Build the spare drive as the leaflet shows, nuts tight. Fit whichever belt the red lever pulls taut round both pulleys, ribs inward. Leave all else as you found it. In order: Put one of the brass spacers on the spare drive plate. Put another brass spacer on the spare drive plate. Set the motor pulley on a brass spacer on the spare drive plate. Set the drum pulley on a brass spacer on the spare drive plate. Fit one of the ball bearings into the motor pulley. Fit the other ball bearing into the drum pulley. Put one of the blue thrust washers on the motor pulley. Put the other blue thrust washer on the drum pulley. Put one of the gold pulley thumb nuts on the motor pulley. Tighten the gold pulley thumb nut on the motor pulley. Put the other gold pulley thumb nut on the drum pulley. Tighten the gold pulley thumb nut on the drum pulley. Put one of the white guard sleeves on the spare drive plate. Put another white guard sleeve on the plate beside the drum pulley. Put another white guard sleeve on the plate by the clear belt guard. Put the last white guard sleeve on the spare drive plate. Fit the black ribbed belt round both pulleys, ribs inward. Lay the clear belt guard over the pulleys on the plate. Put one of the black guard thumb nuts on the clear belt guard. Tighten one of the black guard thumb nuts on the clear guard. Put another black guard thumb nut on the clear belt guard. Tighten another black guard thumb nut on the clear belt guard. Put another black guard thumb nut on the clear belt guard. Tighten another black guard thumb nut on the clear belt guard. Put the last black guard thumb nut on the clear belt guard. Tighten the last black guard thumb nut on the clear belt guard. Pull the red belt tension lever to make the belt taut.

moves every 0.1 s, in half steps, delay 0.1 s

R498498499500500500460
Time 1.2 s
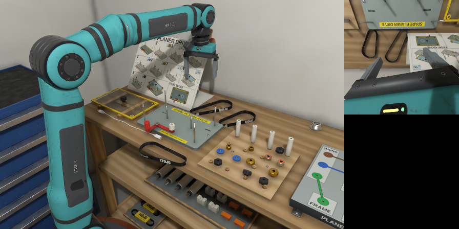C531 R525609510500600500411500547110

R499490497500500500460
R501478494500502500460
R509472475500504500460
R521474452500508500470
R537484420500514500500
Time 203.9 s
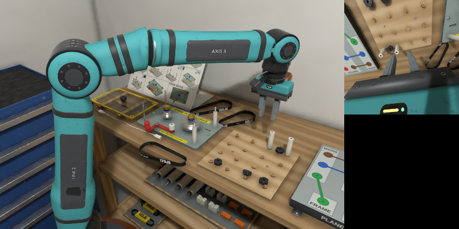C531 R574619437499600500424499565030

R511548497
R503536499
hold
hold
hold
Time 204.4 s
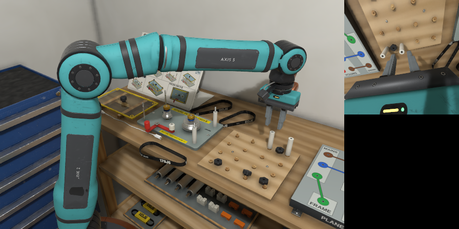C531 R579627436500600500424500565030

hold
hold
hold
R496496500
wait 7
R498512499
R498526499
R498542499
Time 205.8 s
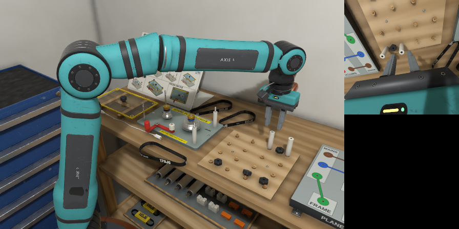C531 R579627436500600500424500565030

R496550500
R496548500
R496542500
R498526499
R498514499
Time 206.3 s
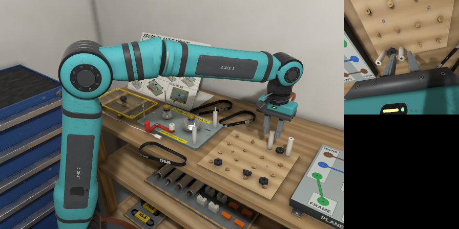C531 R578637436500600500424500565030

hold
hold
hold
hold
R498496499498500499470
hold
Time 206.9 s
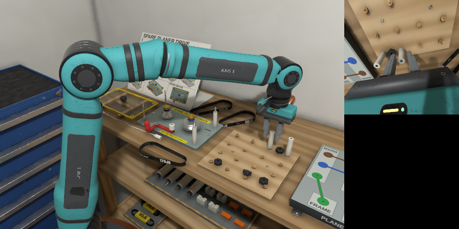C531 R578638436500600500424500565030

hold
hold
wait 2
R497482501
R497460501
R496422500
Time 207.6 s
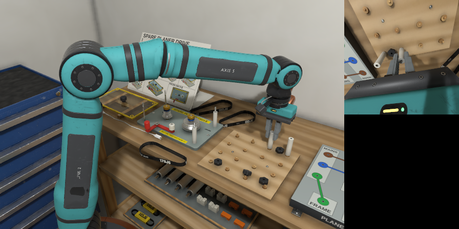C531 R579638436500600499424500565015

R493388500
R477362508
R454358520
R418382538
R386414554
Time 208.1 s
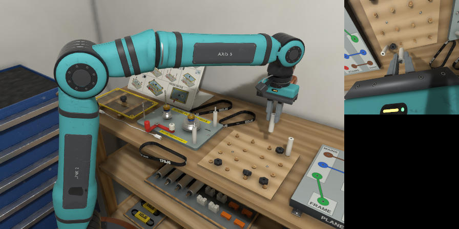C531 R576618438500600499424501565015

R362450564
R349476570
R345492573
R344498572
R344498572
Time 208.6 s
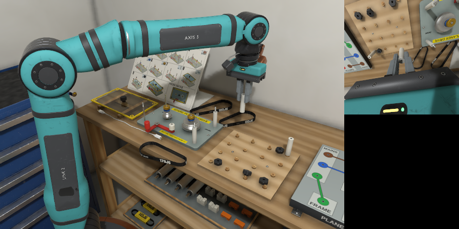C531 R552608449501600499424501564015

R344498572
R343498573
R344498574
R344498574
R344498574
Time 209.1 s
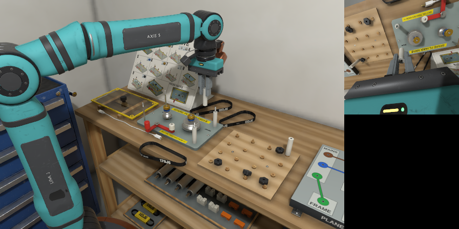C531 R522608464501600499424501564015

R343500573
R343500573
R343500573
R345500573
R354498569
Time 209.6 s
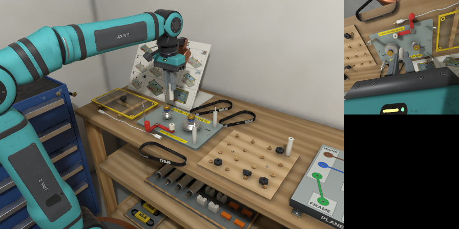C531 R492608478501600499424502564015

R367500562
R396510549
R425524535
R459536520
R479540509
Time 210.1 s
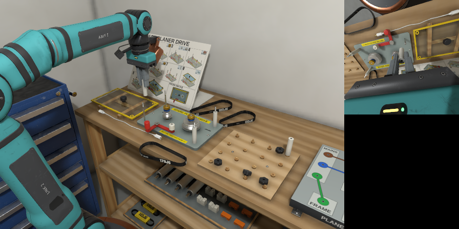C531 R467610490501600499424501564015

R492532502
hold
R498506499
hold
hold
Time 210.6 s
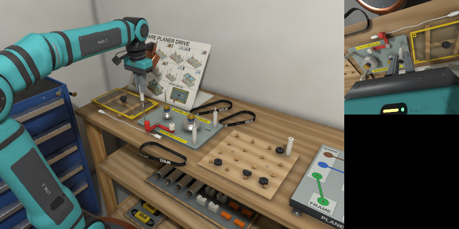C531 R465615490500600499424501565015

hold
hold
R501498498
hold
hold
hold
R499498497
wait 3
R498506496
R499514495
R499522495
R499526497503500499500
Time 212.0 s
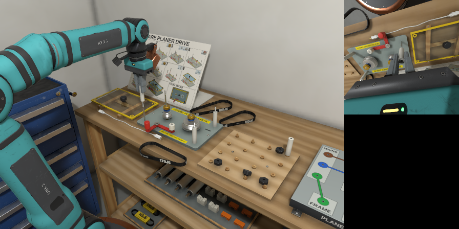C531 R465616490500600499424501565015

R499528497
R499530497
R498522499
R500514500
hold
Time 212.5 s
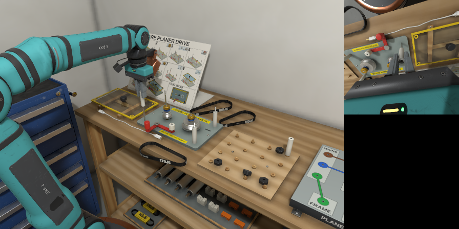C531 R465622490500600500424500565015

R497502498
hold
R498500496
hold
R502500497
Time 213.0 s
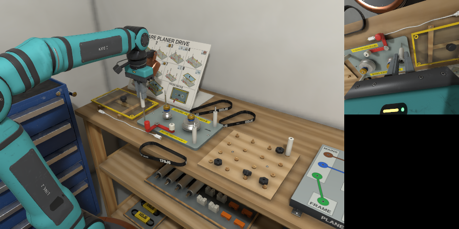C531 R465622490501600500424500564015

hold
R501500498
R500500500
R498502499
hold
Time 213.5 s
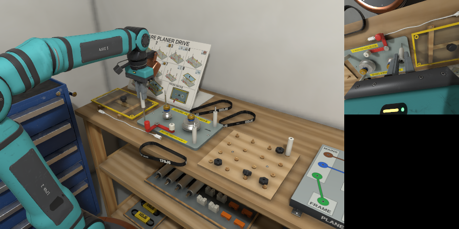C531 R465623490500600500424500565015

hold
hold
hold
R498512499
R498526499
R498546499
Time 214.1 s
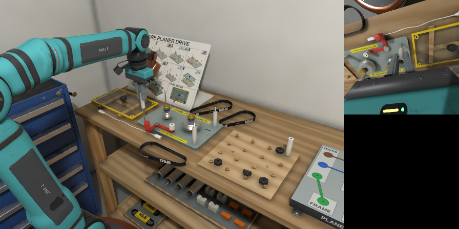C531 R465625490500600500424500565015

R501556498
R499564497
R499564497
R499554497
R498538499
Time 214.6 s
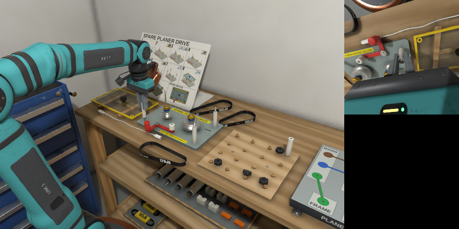C531 R465636490500600500424500565015

hold
R498508499
hold
hold
R501498498500500500515
R501490498
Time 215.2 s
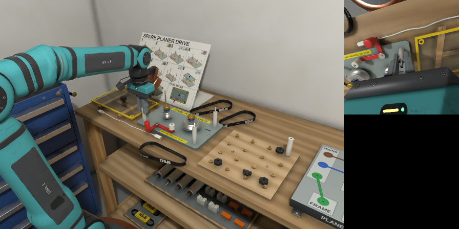C531 R465639490500600500424500565016

R499462497
R499428497
R508394493
R524376486
R557390468
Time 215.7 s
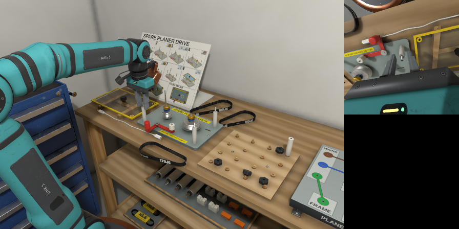C531 R466629489501600500424500564030

R591418451
R624454433
R645478424
R656492417
R660498414
